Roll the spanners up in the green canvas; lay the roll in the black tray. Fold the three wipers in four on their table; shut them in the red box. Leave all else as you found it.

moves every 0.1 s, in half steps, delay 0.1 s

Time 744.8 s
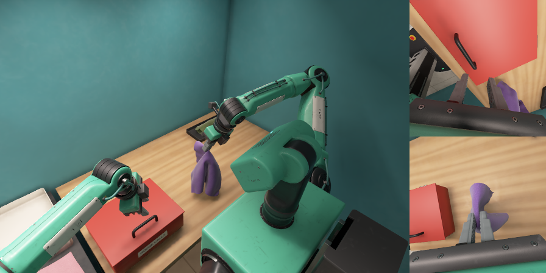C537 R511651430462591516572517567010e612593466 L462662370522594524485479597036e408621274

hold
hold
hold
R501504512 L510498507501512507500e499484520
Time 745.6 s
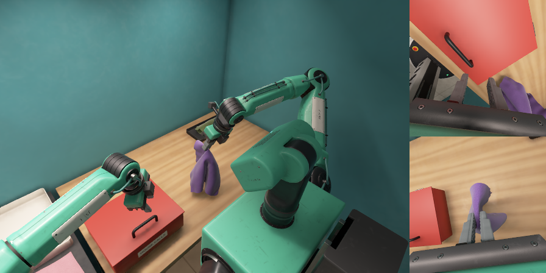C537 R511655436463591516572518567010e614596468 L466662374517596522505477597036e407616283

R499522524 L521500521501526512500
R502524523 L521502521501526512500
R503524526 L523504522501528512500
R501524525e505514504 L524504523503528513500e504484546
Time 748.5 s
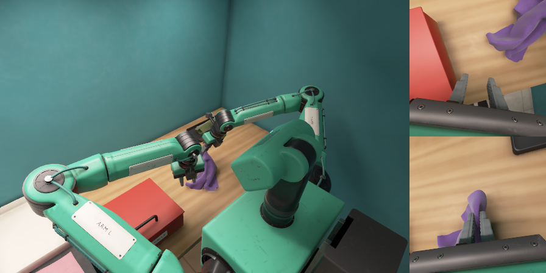C537 R510686469463591517572517568010e620617475 L494673406499599517595496532036e420609342

R500508509 L501502503500510500500
R500518518 L501504507499516502500
R498526526e498506504 L501506512499518502500
R499530533 L501508516499518502500
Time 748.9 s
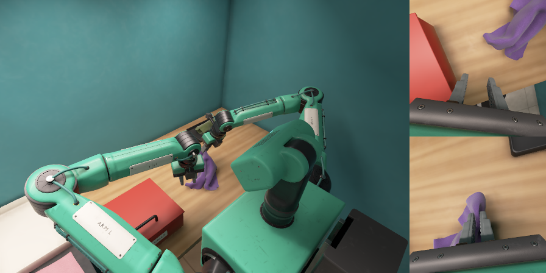C537 R510690473463591517572517567010e620619476 L494675408500599516598497522036e420611343

R498530532 L500508518499518502500
R498530530500500500500 L500508518498518504500
R500528527 L503506517499518502500
R502524523 L503506517499518502500
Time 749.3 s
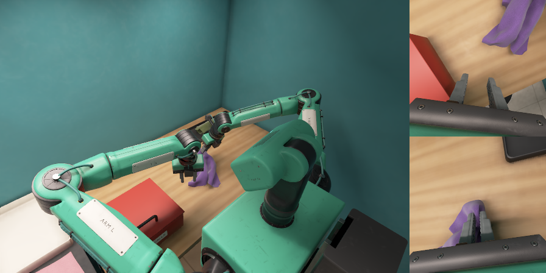C537 R510697480463591516572517568010e619622477 L494677413500599515600498508036e421613347

R500518518 L502508519499518502500
R498512513500500500504 L504510520499518502500
R499504506e498514504 L505510518498518499500
R500500500500500500514e501510503 L503508517498518499500
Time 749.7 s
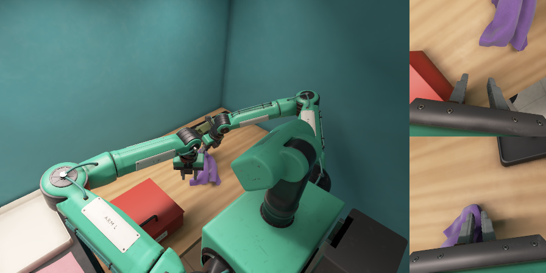C537 R510700483463591516572517568014e619624477 L495679417502599514600499495036e422616350

R501498498 L503510517498520499500
R500492500 L503510517497518501500
R500484500498500499500 L503510517499516502500
R500474500 L504510520500514500500
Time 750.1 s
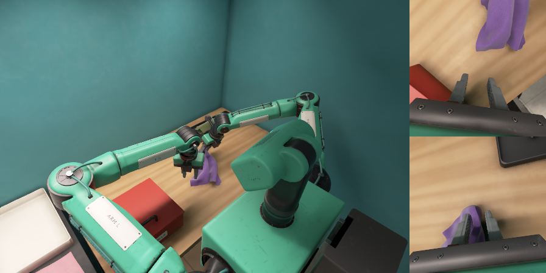C537 R510699484463592516572518567028e620624477 L496681422503599511598499481036e424619354

R499464502499500497500 L503512517500514500500
R499458502499500497503 L504512515500516500500e510508516
R500456500497498496500 L502512514502516501500
R505460498495502497500 L501512516501514503500
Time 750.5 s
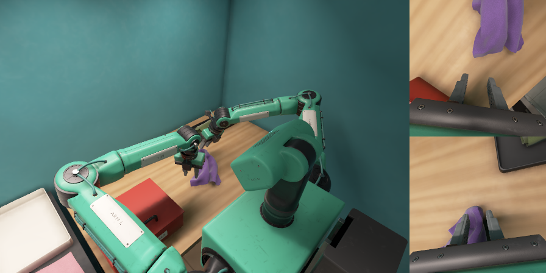C537 R510691485464592514572517568031e620622476 L497684426505599511595499470036e425621357

R514466494490508497500 L502514514499512502500
R526468488488512497500 L502514514500512500500
R538468481488512497500e528492489 L502516514500512500500
R545470473487512496504 L500516513500512500500
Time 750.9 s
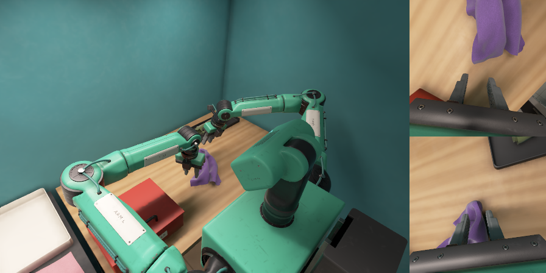C537 R515685483467594509577521561031e625621475 L497688430505599510592499461036e427624360

R550472471487514496500 L500516513500512500500
R549476468487514496500 L499516511500510500500
R545484467487514496500 L500516509500510500500
R540492464487514496500 L499514506502508501500
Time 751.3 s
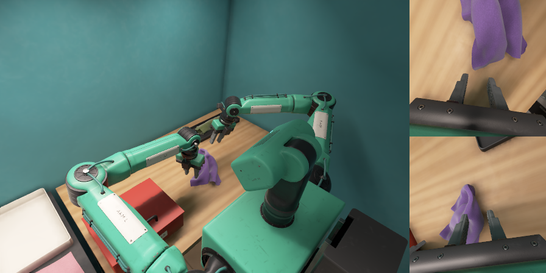C537 R525680476470595503583524550035e634623472 L497692432506599509589499454036e428627362

R535498461487516496500 L498514504
R534504459487516494500e520504492 L498514504
R534508454488516492500 L498512504
R532508453487518494500 L498512504
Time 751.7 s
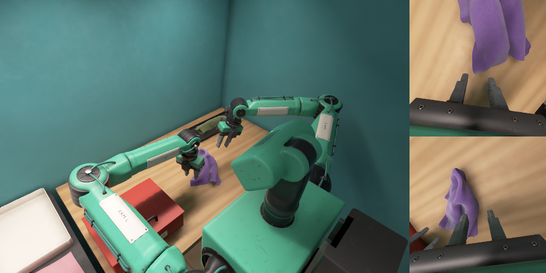C537 R533681468474597497589525537035e639624469 L497695434506599509588499452036e428629363

R532510453486518493500 L499512502
R530510457486518493500 L499510502
R527510460487518494500 L498508499
R520508468487518494500 L498508499
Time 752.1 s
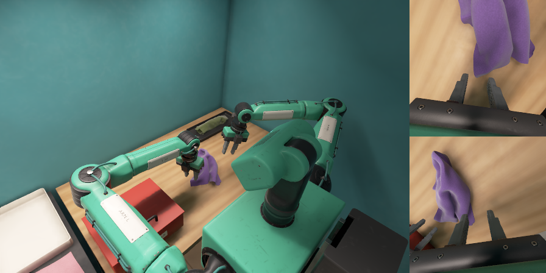C537 R539683459478597491595524522035e644628468 L497697435506599509588499452036e428630363

R515506474487516494500
R508502484489512495500 L500502500
R502500492495506497500
hold
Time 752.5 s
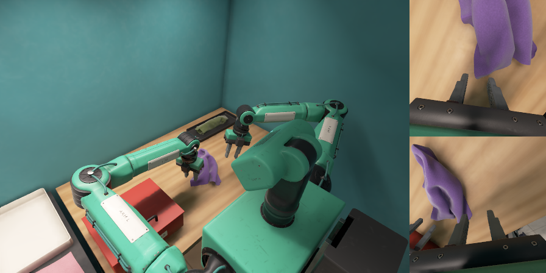C537 R541684456480597485597522512035e644628467 L496698435506599509588499452036e429631364

hold
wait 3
L498498495
hold
hold
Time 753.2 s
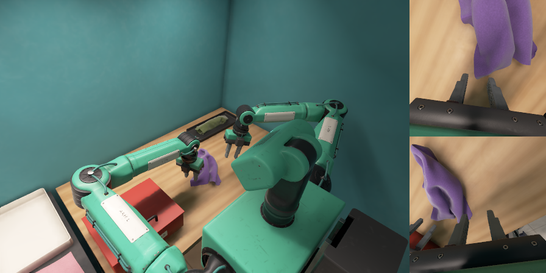C537 R541684456480597486597522512035e644628467 L496698435506599509588499452036e428631363

R502498496
hold
L501498498
L503498499497496501500
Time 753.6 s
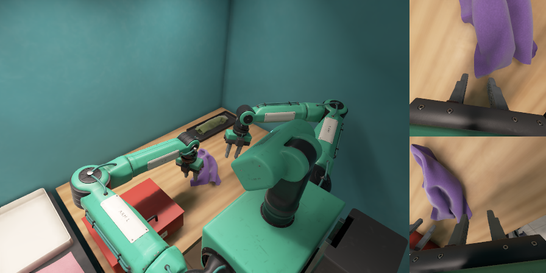C537 R541684456480597486597522512035e644628467 L496698435506599509588499452036e428631363

L505498503497490501503
L511500505497484501500
L511504505497480501503
L511506505497478501500
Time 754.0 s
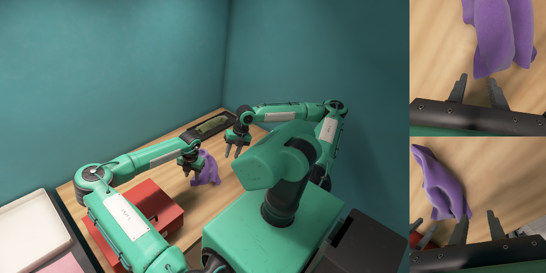C537 R541684456480597486597522512035e644628467 L498699436504600508592499460040e431631366

L510508503497476501500
L508510502497476501500
L506514501497478501500
L504520500497484501500
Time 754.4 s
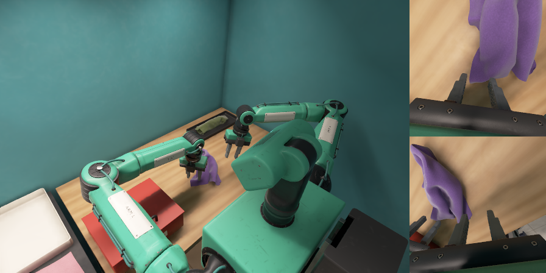C537 R541684456480597486597522512035e644628467 L500701437502600506597499475040e433631368

L501526498498490499500
L501530498500496500500
L501526498
L501514498
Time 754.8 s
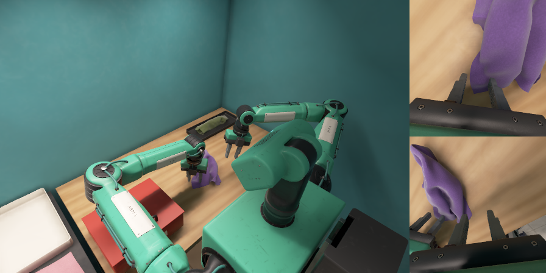C537 R541684456480597486597522512035e644628467 L500707437501600505599499483040e434634370

hold
hold
L499498497500500500497
hold
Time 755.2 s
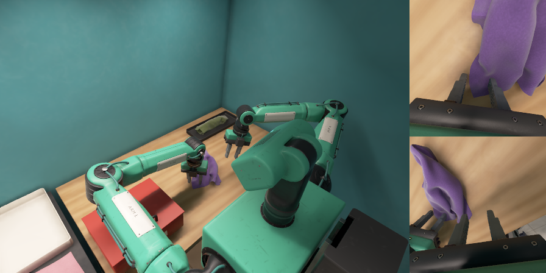C537 R541684456480597486597522512035e644628467 L500708438501600505599499483037e434635370

hold
L499498497500500500497
hold
hold
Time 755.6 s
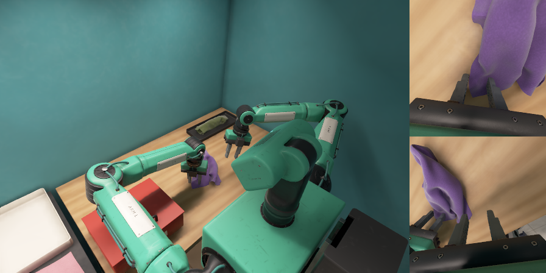C537 R541684456480597486597522512035e644628467 L500708438502600505599499483034e434635370

L502498496502500501497
hold
L501500498500500500497
hold
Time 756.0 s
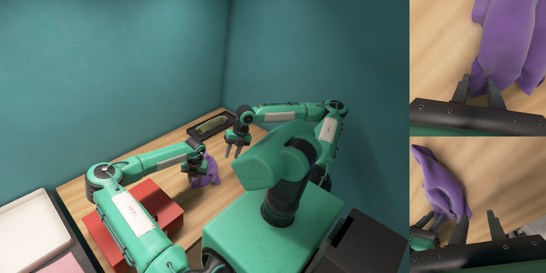C537 R541684456480597486597522512035e644628467 L500708437501600505599500483028e434635370

L499498497500500500497
hold
L499498497500500500497
hold
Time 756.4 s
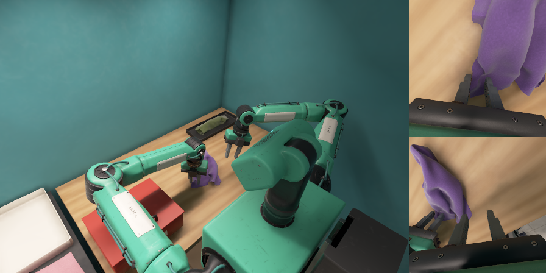C537 R541684456480597486597522512035e644628467 L500708437501600505599499483022e434635370

L501498498500500500497
hold
hold
hold
L499498497500500500497
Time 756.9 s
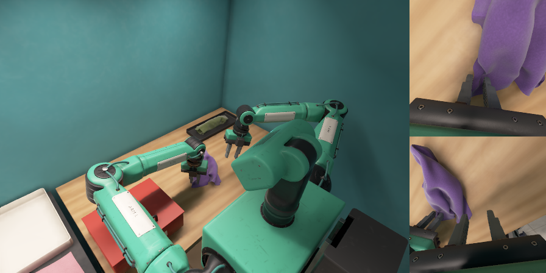C537 R541684456480597486597522512035e644628467 L500708438501600505599499483019e435635370

hold
L499500497502500501497
hold
L502498496500500500497
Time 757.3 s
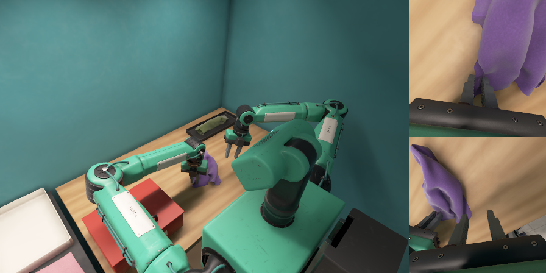C537 R541684456480597486597522512035e644628467 L500708438501600505599500483013e434635370

hold
L499500497
L499500497500500500497
hold
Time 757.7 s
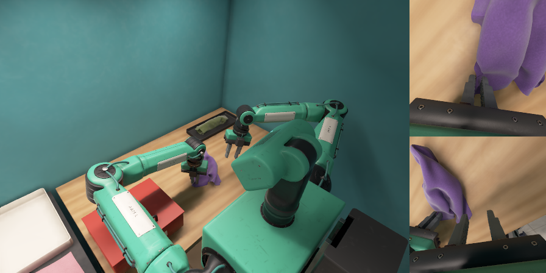C537 R541684456480597486597522512035e644628467 L500708437501600505599500483006e434635370

L501498498500500500497
hold
L499500497500500500504
L499500497500500500497
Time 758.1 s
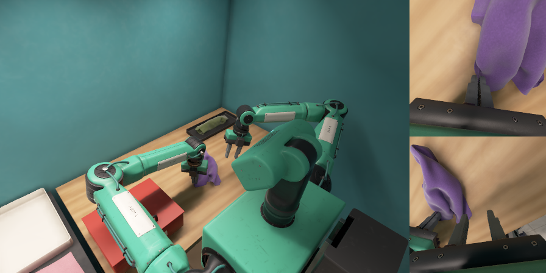C537 R541684456480597486597522512035e644628467 L500708438501600505599500483003e435635370

L499500497
hold
hold
hold
L499500497503500499507
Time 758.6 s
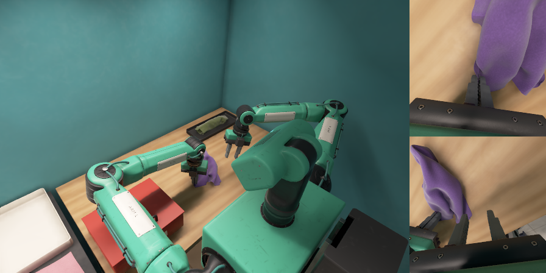C537 R541684456480597486597522512035e644628467 L500708438501600504599500483002e435635370

hold
L499500497500500500500
hold
hold
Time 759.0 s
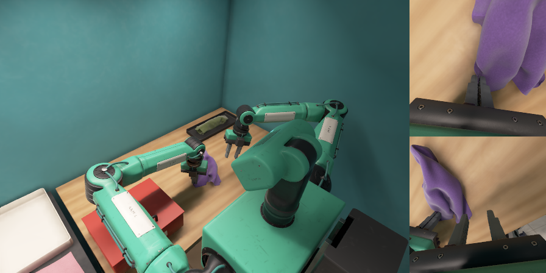C537 R541684456480597486597522512035e644628467 L500708438502600505599499483003e434635370

hold
R498498495 L499496497503496499504
R497500492 L497492496504494497500
R497502487 L495484493504492497500
R495502484 L493480492502492496500
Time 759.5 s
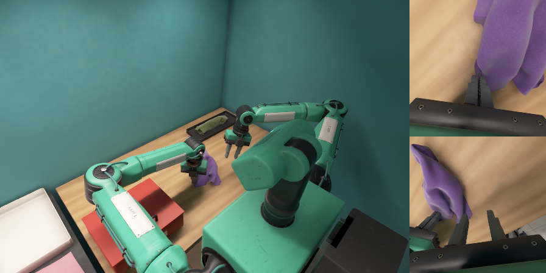C537 R541685455480597486597522512035e644628468 L500707437502600506599498486003e433634368

R494502481 L491478491502494496500
R493502483e487486503 L489478490504492497500e487486485
R493502483503500499500 L487478489504488493500
R494502481 L487480489503484490500
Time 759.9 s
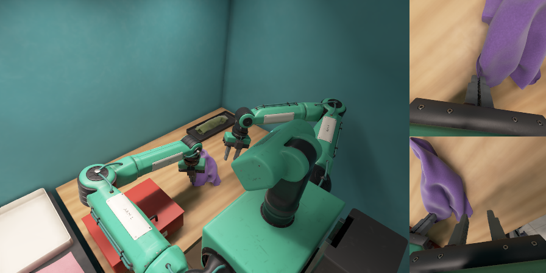C537 R539686452480597486597522512035e642626468 L498703436504600509600496492003e430632365

R493504479503500499500 L486480488503482490500
R491504478 L483480485503482490500
R491504478503500499500 L481480484503482488500
R489504477503500499500 L481482484503482488500
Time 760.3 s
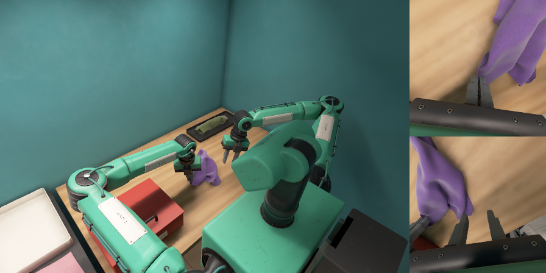C537 R537687448481597487597521512035e638624470 L494699434511599511599489505003e424632358

R489504477503500499500 L481484484503482488500
R491504478503500499500 L483486485503482490500
R489506477503500499500 L483488485502482492500
R489508477 L483490485502484492500
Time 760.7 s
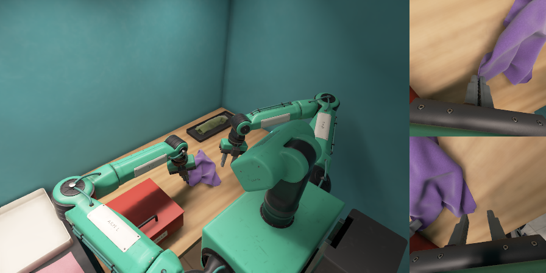C537 R535688443482598490597519513035e633622471 L490696431517597515596481518003e419632352

R487508476503500499500 L481490484502484492500
R486508475 L484492483502484492500
R487508476503500499500 L483492485501484494500
R489508477 L485494486499484493500
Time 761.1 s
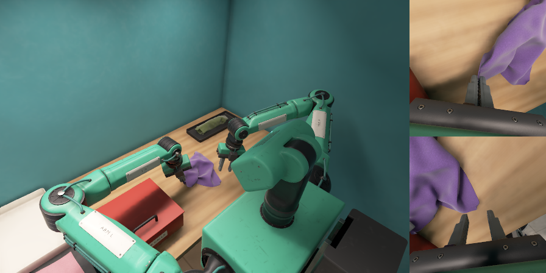C537 R532690439483598491597519513035e627619473 L487694428520596519592475530003e415633346

R493506483503500499500 L490494488502486492500
R494504490504502500500 L495496493502486492500
L497496496
hold
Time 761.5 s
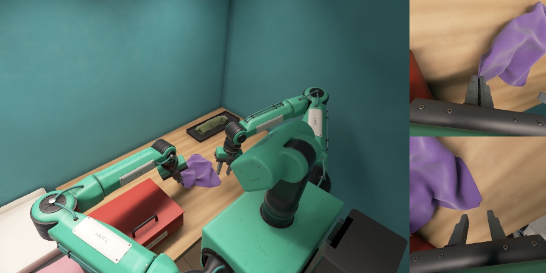C537 R531692436483598494598518513035e623618474 L484694427523595521587470539003e413634342

hold
R502498496
hold
hold
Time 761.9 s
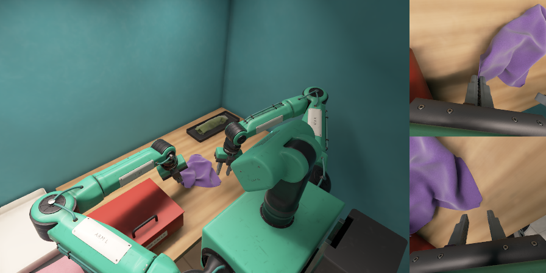C537 R531692436483598494598518512035e624618474 L484694427523595521587470539003e413634342

R496500500501496498503e486490502 L499498497500498500500
R492502503504492495500
R488506505506486492500
R488514507509484491500
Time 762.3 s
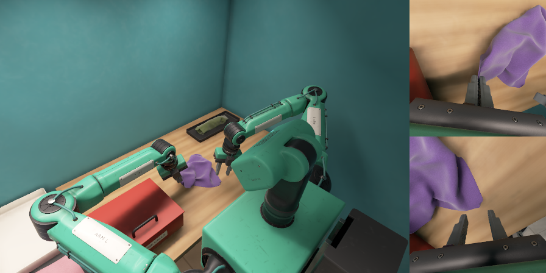C537 R530693437485599495597515517038e619616475 L484693427523595521587470540003e413634342

R489520508509482491500
R490526506509482491500
R493530505509482491503
R495534502509484491500
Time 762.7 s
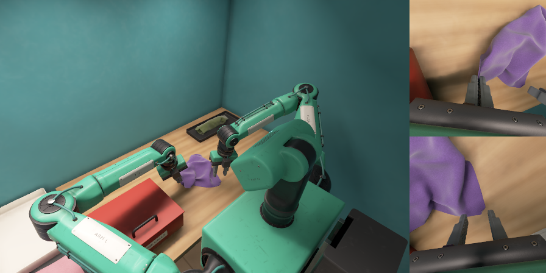C537 R527698439493600499595507530038e610615477 L484694427523595521587470540003e413634342

R496536503505488494500
R497534501504492495500e471506506
R498528499e478506505
R499522497e485506504
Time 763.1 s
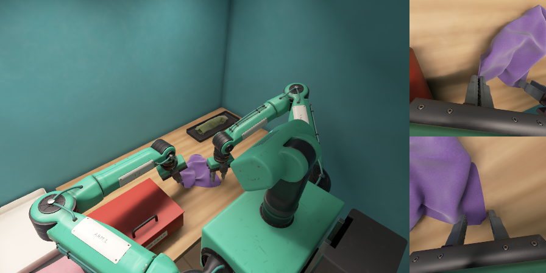C537 R527706440497600503592501538041e604616478 L484694427523595521587470540003e413634342

R501512498
hold
hold
R501500498500500500494
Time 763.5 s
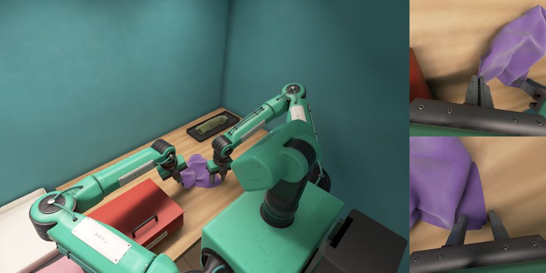C537 R527708440497600503592502538041e603617478 L484693427523595521587470540003e413634342

R501498498
hold
R499498497500500500497
hold
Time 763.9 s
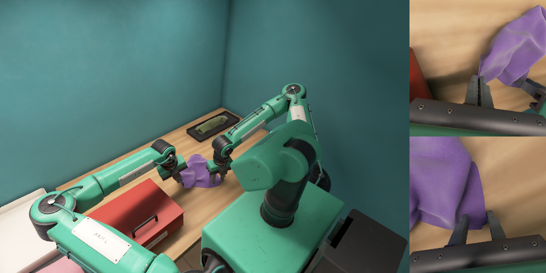C537 R527708440497600503592502538032e603617478 L484694427523595521587470540003e413634342

hold
R501498498500500500494
hold
R501500498
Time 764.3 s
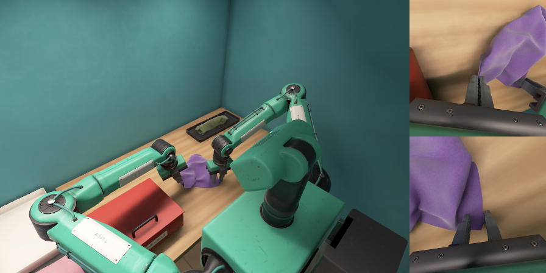C537 R526708440497600502592502538026e604617478 L484694427523595521587470540003e413634342

R501500498500500500494
hold
R501498498502500501497
hold
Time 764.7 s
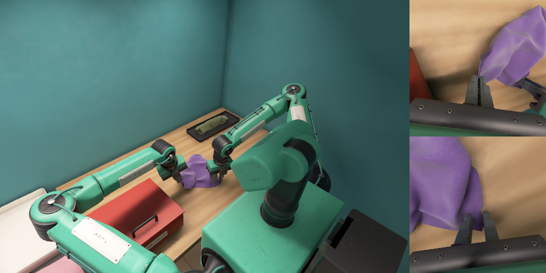C537 R526708440497600502592502538017e604617478 L484694427523595521587470540003e413634342

hold
hold
R499498497500500500494
R499500497
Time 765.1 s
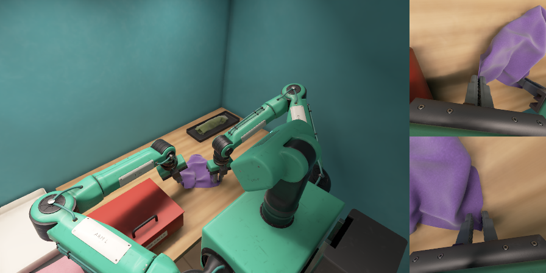C537 R527708440497600503592502538011e604617478 L484694427523595521587470540003e413634342

hold
hold
hold
R502500496501500498497
R501498498501500498504
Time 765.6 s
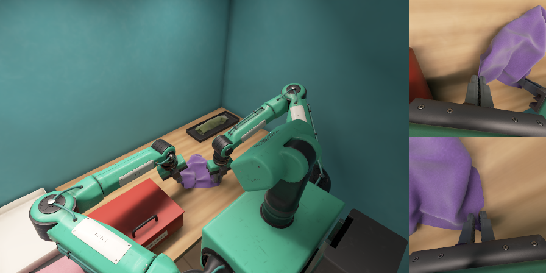C537 R526708440497600503592502538006e603617478 L484694427523595521587470540003e413634342

R501498498500500500508
hold
R501498498500500500490
hold
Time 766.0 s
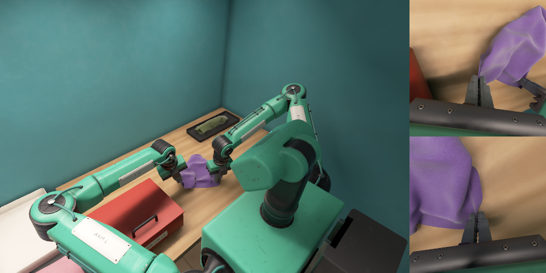C537 R527708440497600503592502538003e604617478 L484694427523595521587470540003e413634342

R499500497
hold
hold
R501500498500500500504
hold
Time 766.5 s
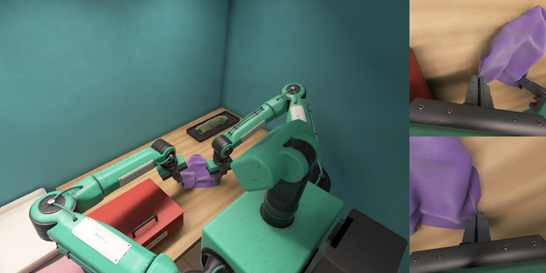C537 R526708440497600503592502538003e603617478 L484694427523595521587470540003e413634342

hold
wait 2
R501496498497498501500 L502496496
R503490499494496504500 L504494495498498499500
R504482502492494503500 L506488496496498498500
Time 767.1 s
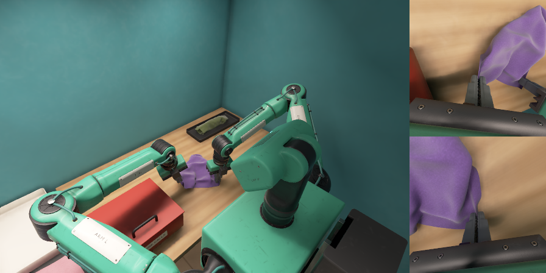C537 R527707440497600501592503539003e606618478 L484693426523595521587470540003e414634342

R505474504490494502500 L509484495495498497500
R505468509490494502500 L510482494495498497500
R506464510492494503500 L510480494496498498500
R508462511492494503500 L512476495497498496500e505484504
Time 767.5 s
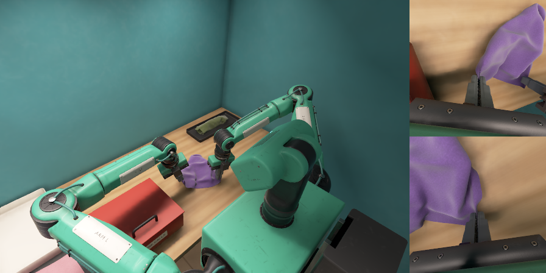C537 R527702442495600494590508543003e613618477 L486690426524595518586470542003e414632343

R508458511490494502500 L512474495497498496500e506480505
R508450511491494500500 L512468493493496496500e507484508
R509442513489492499500 L514460494491494496500
R509430513489490499500e525490490 L517448493489494495500
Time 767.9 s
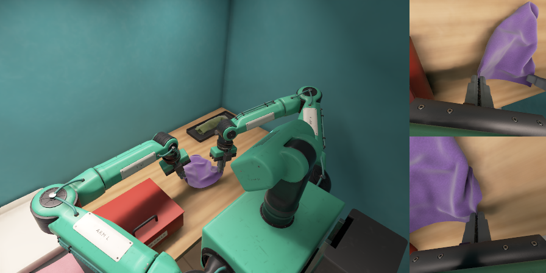C537 R529692445494599487588512546003e621618475 L489684425526595514584470546003e416628345

R511422514489490499500e523486489 L517438493490496493500
R512416512487490498500e521486490 L520432492492496494500
R512414512487490500500e519486489 L520432492491494496500
R510416512488490501500e511488492 L518432491489494495500
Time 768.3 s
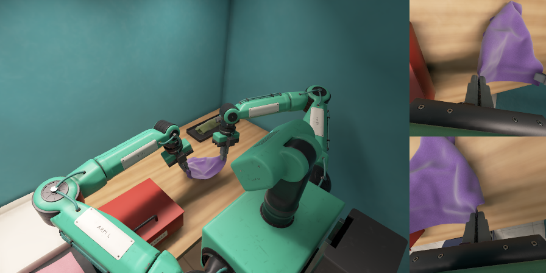C537 R532676448495597477584516552003e627615472 L493671424529595509581470551003e418621347

R512420508489492499500e505488494 L518434491490494493500
R510426503490492497500 L517436488492496494500
R509428500493494496500 L515438487491496496500
R510428498493494496500 L518434486491496496500
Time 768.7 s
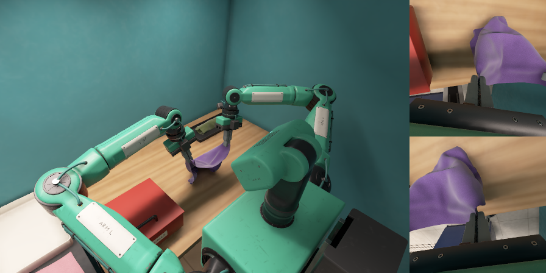C537 R534659450497595470581520555003e628612471 L496657422533594503578471556003e421615348

R513428497492494498500 L518434486491496496500
R514428494492494498500e495478493 L518432486491496496500
R513432491493494496500e495476493 L519438485491496496500
R513438491493494496500e494480495 L517442484492496494500
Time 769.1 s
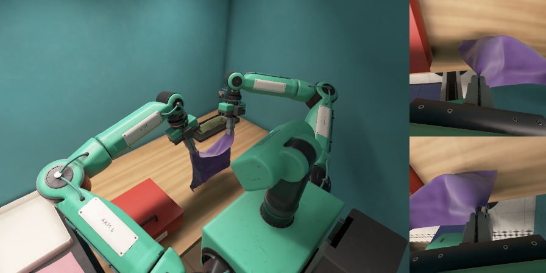C537 R536646450499594465579522557003e628610470 L499645421535594498575473560003e424611349

R514448489493494496500 L518452482492498494500
R512462488492494498500 L518466482491496496500
R513476486494494499500 L519478480491496496500
R516488486496496498500 L520488478493498496500e504492497
